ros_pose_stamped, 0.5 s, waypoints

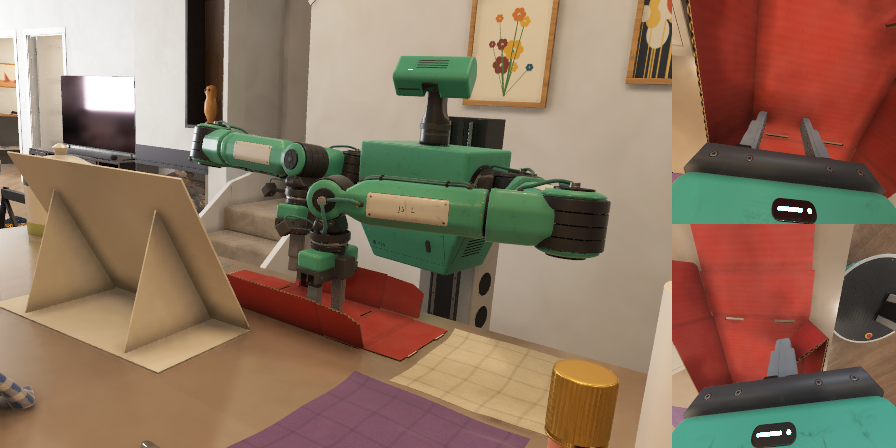R 496 1 976, 13 4 -99, -94 -32 -14, 0. L 567 167 935, 0 0 -100, -99 -13 0, 50. Base. Camera 1220 814 1286, -70 -68 -20, -70 71 6
right_pose: {position: {x: 0.4964, y: 0.0013, z: 0.9764}, orientation: {x: -0.810, y: 0.583, z: -0.040, w: 0.055}}
right_gripper: {position: 0.0000}
left_pose: {position: {x: 0.5666, y: 0.1666, z: 0.9348}, orientation: {x: -0.751, y: 0.660, z: -0.001, w: 0.001}}
left_gripper: {position: 0.0500}
base: {forward: 0.0000, left: 0.0000, turn_left: 0.000}

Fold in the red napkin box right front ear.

right_pose: {position: {x: 0.5214, y: -0.0277, z: 0.9996}, orientation: {x: -0.886, y: 0.459, z: -0.034, w: 0.046}}
left_pose: {position: {x: 0.5670, y: 0.1661, z: 0.9179}, orientation: {x: -0.751, y: 0.660, z: -0.001, w: 0.002}}
left_gripper: {position: 0.0503}
base: {forward: 0.0001, left: 0.0000, turn_left: 0.000}
